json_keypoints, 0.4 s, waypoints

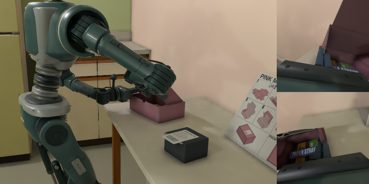R 448 -160 906, 82 4 -56, 3 -100 -3, 5. L 444 56 884, 100 8 2, 8 -100 3, 2. Base. Camera -373 -1259 1320, 51 82 -28, 85 -53 1
{"right": {"points": [348.7, -164.9, 973.7, 447.3, -147.6, 906.4, 448.0, -172.7, 905.6]}, "left": {"points": [324.0, 46.2, 881.7, 444.4, 45.0, 883.9, 442.7, 66.7, 883.4]}, "base": [0.0, 0.0, 0.000]}

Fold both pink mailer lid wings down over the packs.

{"right": {"points": [321.7, -172.4, 994.3, 418.9, -127.7, 927.5, 421.4, -205.6, 924.5]}, "left": {"points": [323.9, 48.0, 881.0, 444.3, 46.8, 880.5, 442.8, 67.0, 879.8]}, "base": [0.4, 0.0, 0.000]}
